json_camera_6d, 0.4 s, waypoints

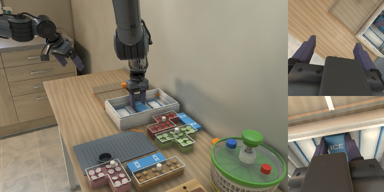R -31 36 1154, 0 90 44, 88 -21 42, 44. L -316 -137 1058, 27 59 76, 84 24 -48, 94. Base. Camera 575, 0 -90 -45
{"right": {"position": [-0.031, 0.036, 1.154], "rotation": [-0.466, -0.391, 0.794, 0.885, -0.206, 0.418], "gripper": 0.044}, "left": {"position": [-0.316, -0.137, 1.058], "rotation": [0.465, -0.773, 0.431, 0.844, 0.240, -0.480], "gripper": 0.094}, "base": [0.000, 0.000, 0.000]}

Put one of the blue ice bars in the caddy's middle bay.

{"right": {"position": [-0.030, 0.038, 1.155], "rotation": [-0.466, -0.390, 0.794, 0.885, -0.206, 0.418], "gripper": 0.035}, "left": {"position": [-0.316, -0.137, 1.058], "rotation": [0.465, -0.773, 0.431, 0.844, 0.240, -0.480], "gripper": 0.094}, "base": [0.000, 0.000, 0.000]}
